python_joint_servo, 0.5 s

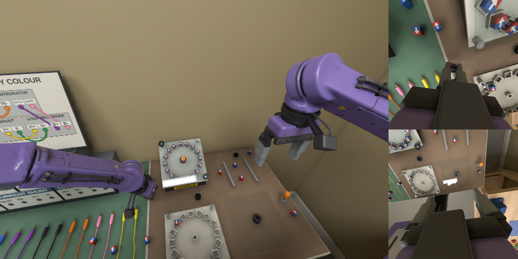R joints 150 72 64 121 -5 -139 103, 360 -290 341, 0 0 -100, 0 -100 0, 94. L joints 131 14 31 112 -60 -35 52, 482 97 57, 20 -10 -97, -47 -88 0, 15. Torso joints 783. Base. Camera 135 -17 651, 77 -16 -62, -20 -98 0
right.servo_j([2.611, 1.256, 1.125, 2.108, -0.094, -2.419, 1.795])
right.gripper.move(0.094)
left.servo_j([2.279, 0.249, 0.545, 1.953, -1.041, -0.613, 0.900])
left.gripper.move(0.015)
torso.move(0.783)
base.move(0.000, 0.000, 0.000)

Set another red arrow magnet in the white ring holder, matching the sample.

right.servo_j([2.608, 1.260, 1.125, 2.111, -0.099, -2.416, 1.793])
left.servo_j([2.276, -0.005, 0.750, 1.938, -1.003, -0.634, 1.001])
left.gripper.move(0.000)
torso.move(0.784)
